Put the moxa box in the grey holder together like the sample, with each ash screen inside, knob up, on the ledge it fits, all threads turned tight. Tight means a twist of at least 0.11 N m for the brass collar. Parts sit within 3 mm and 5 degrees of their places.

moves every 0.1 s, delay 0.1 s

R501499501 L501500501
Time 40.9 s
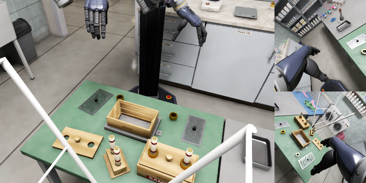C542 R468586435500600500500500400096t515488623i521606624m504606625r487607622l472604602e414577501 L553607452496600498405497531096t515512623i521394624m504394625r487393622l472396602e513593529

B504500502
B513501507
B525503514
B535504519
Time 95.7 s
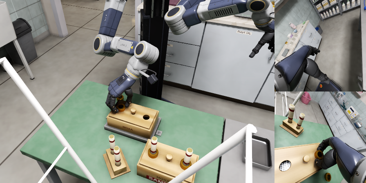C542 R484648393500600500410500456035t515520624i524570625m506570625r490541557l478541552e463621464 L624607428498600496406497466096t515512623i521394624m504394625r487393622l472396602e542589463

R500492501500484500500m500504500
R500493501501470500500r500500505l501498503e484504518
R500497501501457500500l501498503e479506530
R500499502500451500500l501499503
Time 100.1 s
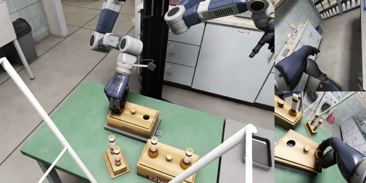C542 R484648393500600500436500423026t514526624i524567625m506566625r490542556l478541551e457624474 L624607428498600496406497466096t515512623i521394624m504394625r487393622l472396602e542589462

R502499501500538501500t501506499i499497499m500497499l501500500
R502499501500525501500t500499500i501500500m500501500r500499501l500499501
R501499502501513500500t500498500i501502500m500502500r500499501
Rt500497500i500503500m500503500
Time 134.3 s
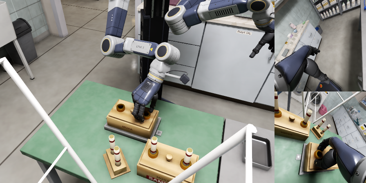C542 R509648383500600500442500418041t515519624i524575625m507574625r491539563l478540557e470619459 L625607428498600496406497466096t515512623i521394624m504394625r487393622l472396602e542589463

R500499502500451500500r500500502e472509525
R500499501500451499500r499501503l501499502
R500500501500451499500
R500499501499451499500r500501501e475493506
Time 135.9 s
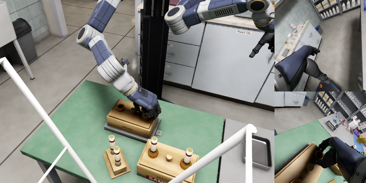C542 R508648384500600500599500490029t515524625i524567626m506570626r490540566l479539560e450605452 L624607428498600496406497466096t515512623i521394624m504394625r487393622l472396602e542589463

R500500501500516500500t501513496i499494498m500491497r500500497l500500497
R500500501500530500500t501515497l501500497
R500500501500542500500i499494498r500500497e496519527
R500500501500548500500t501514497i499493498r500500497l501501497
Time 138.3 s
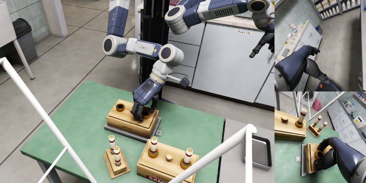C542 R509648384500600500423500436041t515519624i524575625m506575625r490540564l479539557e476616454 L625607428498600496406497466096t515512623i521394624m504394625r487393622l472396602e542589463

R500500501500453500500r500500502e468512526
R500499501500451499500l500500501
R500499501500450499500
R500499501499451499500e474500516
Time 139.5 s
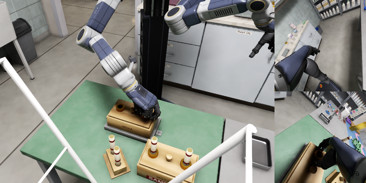C542 R508648384499600500596501472039t515520624i524574625m506573625r490540566l479539559e448609457 L624607428498600496406497466096t515512623i521394624m504394625r487393622l472396602e542589463

R501498501500486499500t500504500i500496500m500495500
Rt500504500i500496500m500495500
Rt500504500i500496500m500495500
Rt500499500i500496500m500495500
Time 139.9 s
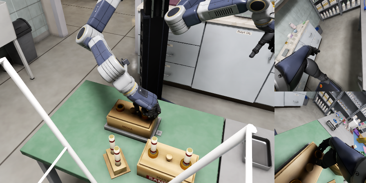C542 R508648384500600500599500490029t515524625i524569625m506567626r490540566l479539559e449605452 L624607428498600496406497466096t515512623i521394624m504394625r487393622l472396602e542589463

R500500501500506500500t500503499i500499500m500498499
R500500502500515500500t501511498i499496499m500495498r500500498l500500499e495506510
R500500502500528501500t502520495i499494498m500493497r500500497l501500497
R500500502500541501500t503521494i499492497m500491496
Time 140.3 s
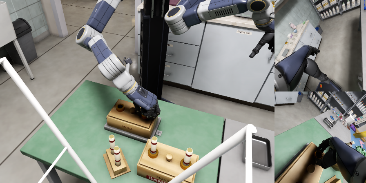C542 R508648384500600500595500467027t514525624i524568625m506566625r490540565l479539558e448608456 L624607428498600496406497466096t515512623i521394624m504394625r487393622l472396602e542589463

R501500502500548500500t503521494i499490497m500490496r500500497
R501499501500549500500r500500497l501500498
R502499501500549500500t502519495l501500498
R502499501499550500500i498490498r500500497l500500498
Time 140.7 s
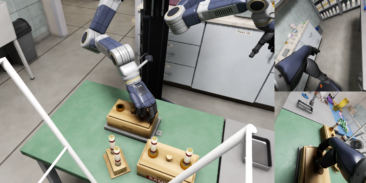C542 R508648384500600501549501413026t515526624i524567625m506566625r490540561l479539555e452618467 L624607428498600496406497466096t515512623i521394624m504394625r487393622l472396602e542589463

R502499501499550501500r500500497l500500498e524510499
R501499501500549501500
R501499501500549501500t503520494r500501497l500501498
R501499501500550501500e528493473
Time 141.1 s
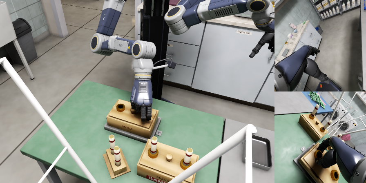C542 R508648384501600500477500403026t514526624i524567625m506566625r491540558l479539553e462621465 L624607428498600496406497466096t515512623i521394624m504394625r487393622l472396602e542589463

R500499501500550501500
R500499500500549501500t503517496i499492498m500491497l500501499
R501499501501539501500t501507499i499497499m500496499
R501499501501527501500t499500500i500501500m500501500r500500501l500500501
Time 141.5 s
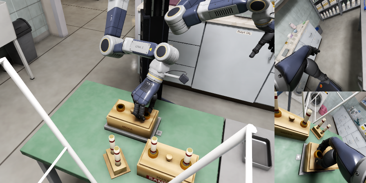C542 R508648384500600500421500439026t515525624i524567625m506566625r491541557l479541552e475616454 L625607428498600496406497466096t515512623i521394624m504394625r487393622l472396602e542589463

R501499502500514500500t500498500i500502500m500502500l500499501
R501499502500505500500t500497500i500503500m500503500
Rt501496500i500504500m500503500
R500499501500499500500t501495500i500506500m500507500r500500502l500500502
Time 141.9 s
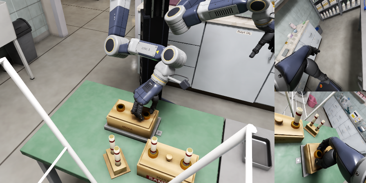C542 R509648384500600500413500450033t514522624i524571625m506569626r491541558l478540553e478615452 L624607428498600496406497466096t515512623i521394624m504394625r487393622l472396602e542589463

R500499501500493500500i500504500m500506500r500498503l501498503
R500500501500485500500r500499505l501499505e488502505
R499500501500472500500
R499500501500459500500r499501503
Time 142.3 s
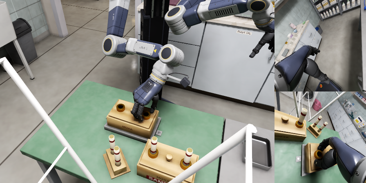C542 R509648383500600500423500436041t515519624i524575625m506575626r491539562l479538556e476615453 L625607428498600496406497466096t515512623i521394624m504394625r487393622l472396602e542589463

R500499502500453500500r499501503l500500502e469512525
R500499502500451500500r500500502
R500500501500450500500r500500502
R501499500500451499500e474499516
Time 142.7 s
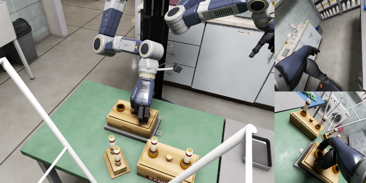C542 R508648384499600501492501400042t515519624i524575625m506575626r490540565l479539559e460621466 L624607428498600496406497466096t515512623i521394624m504394625r487393622l472396602e542589462

R501499501500451499500
R500499501499451499500
R499499501500451499500
R499499501500450500500
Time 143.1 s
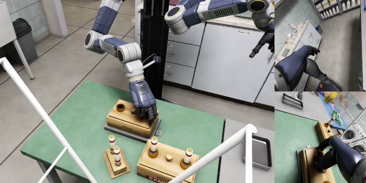C542 R509648384499600500561501421042t515519624i524575625m506575626r490540566l479539559e450616466 L624607428498600496406497466096t515512623i521394624m504394625r487393622l472396602e542589463

R500499500500450499500
R501499500501452499500t500503500i500498500m500497500
R501498500500461499500t500505500i500495500m500494500
R501498501500473499500t500505500
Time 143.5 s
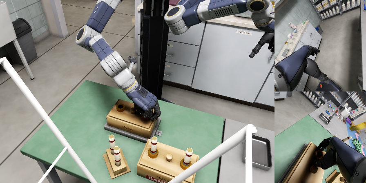C542 R508648384499600500596501472039t515520624i524574625m506574626r490540566l479539559e447608457 L624607428498600496406497466096t515512623i521394624m504394625r487393622l472396602e542589463

R501498502500486500500t500504500i500495500m500494500
Rt500504500i500495500m500494500
R500499502t500504500i500495500m500494500
Rt500499500i500495500m500499499
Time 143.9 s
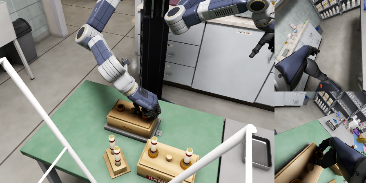C542 R509648384500600500599500490030t515524625i524568625m506568626r490540566l479539559e449605452 L624607428498600496406497466096t515512623i521394624m504394625r487393622l472396602e542589463

R500500501500506500500t500507498i499498499m500496498e496500502
R500500501500515500500t501515496i499495498m500493496r500500497l500501498
R500500501500528500500t502518496i499495498m500492497l501500497
R500500501500541500500t502514497r500500497l501501497
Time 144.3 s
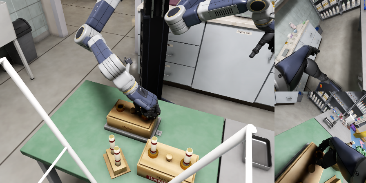C542 R508648384500600500595500467027t515525624i524567625m506567625r490540564l479539558e447608456 L624607428498600496406497466096t515512623i521394624m504394625r487393622l472396602e542589463

R500500501500548500500t502515497i499494499r500500497l501501497
R501499501500549500500t501516496i499492498m499490497r500500497
R501499501500549500500t502518495i498491498l500500498
R501500501500550500500t502519494m500489496r500500497l500500498
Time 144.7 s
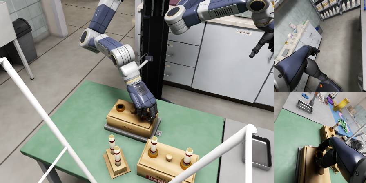C542 R509648384500600500549500413027t515526624i524567625m506567625r490540560l479540555e451617467 L624607428498600496406497466096t515512623i521394624m504394625r487393622l472396602e542589463

R500499501500550501500t502519495m500489496l500500498
R500499501500550501500r500501497l500501498e524503488
R500499501500550501500
R500499501500550501500
